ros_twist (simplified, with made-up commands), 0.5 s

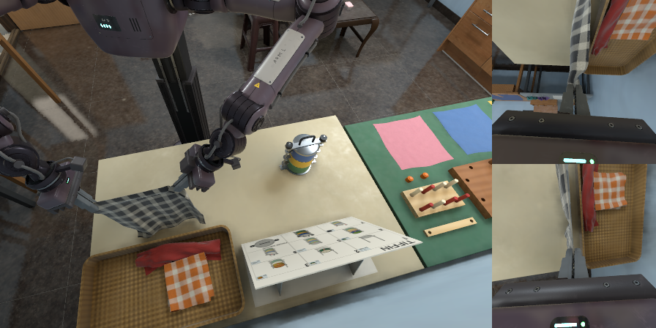R 576 -12 255, 12 27 -96, 92 34 21, 2. L 498 203 267, 28 -65 -70, 94 34 5, 2. Base. Camera 746 410 844, -50 -5 -86, -11 99 1

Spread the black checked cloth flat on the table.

right_twist: {linear: {x: -0.081, y: -0.028, z: -0.080}, angular: {x: 0.00, y: 0.00, z: 0.00}}
right_gripper: {position: 0.000}
left_twist: {linear: {x: -0.081, y: -0.029, z: -0.082}, angular: {x: 0.05, y: -0.10, z: 0.00}}
left_gripper: {position: 0.000}
cmd_vel: {linear: {x: 0.000, y: 0.000}, angular: {z: 0.000}}
